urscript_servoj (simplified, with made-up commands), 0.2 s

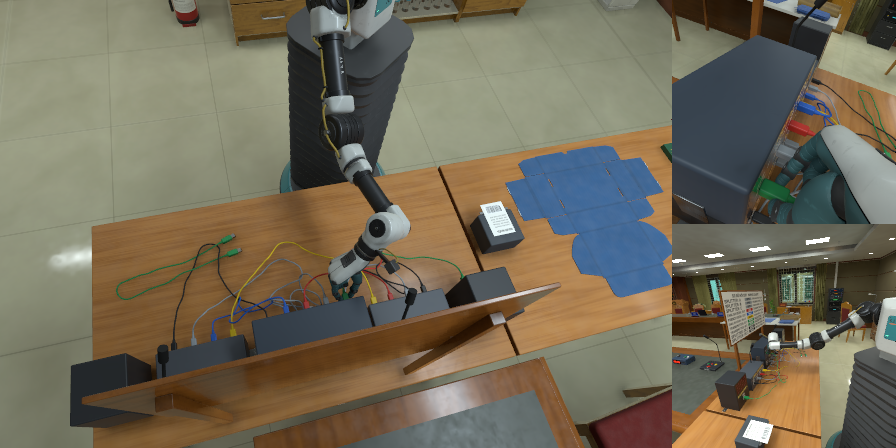R joints 39 32 46 -18 -81 115, 484 -668 167, 32 -23 -92, -58 -81 0, 5, tips 13 33 124, 16 61 126, 7 45 63, -10 44 56, -22 42 50. Torso joints 433. Base. Camera 598 -995 1231, -22 40 -89, 78 62 8
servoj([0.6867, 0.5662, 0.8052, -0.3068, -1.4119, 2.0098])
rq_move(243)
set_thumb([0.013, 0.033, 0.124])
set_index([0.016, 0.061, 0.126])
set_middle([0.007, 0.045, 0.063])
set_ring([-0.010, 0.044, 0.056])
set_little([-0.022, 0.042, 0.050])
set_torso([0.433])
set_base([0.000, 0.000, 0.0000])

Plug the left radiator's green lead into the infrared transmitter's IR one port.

servoj([0.6855, 0.5666, 0.8055, -0.3054, -1.4137, 2.0088])
rq_move(227)
set_thumb([0.013, 0.028, 0.124])
set_index([0.015, 0.065, 0.126])
set_middle([0.007, 0.045, 0.064])
set_ring([-0.010, 0.043, 0.057])
set_little([-0.022, 0.042, 0.051])
set_base([0.000, 0.000, -0.0001])
